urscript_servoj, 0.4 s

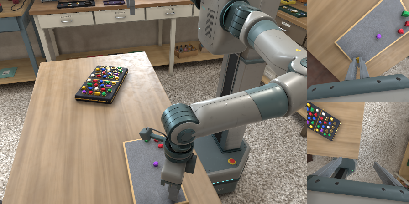R joints 121 52 -94 122 -63 97 -109, 459 -247 259, 0 0 -100, 0 -100 0, 128. L joints 102 84 -108 83 -88 83 -31, 480 707 25, 0 0 -100, -49 -87 0, 11. Torso joints 663. Base. Camera 615 1064 629, -17 -78 -60, -98 21 0
servoj([2.1048, 0.9002, -1.6430, 2.1316, -1.1056, 1.6860, -1.8948]) # right
rq_move(0) # right
servoj([1.7756, 1.4738, -1.8933, 1.4501, -1.5392, 1.4497, -0.5428]) # left
rq_move(234) # left
set_torso([0.663])
set_base([0.000, 0.000, 0.0000])

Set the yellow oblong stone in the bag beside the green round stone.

servoj([1.8051, 1.4779, -1.8646, 1.4717, -1.5469, 1.5070, -0.5238]) # left
rq_move(255) # left
set_base([0.000, 0.000, 0.0001])
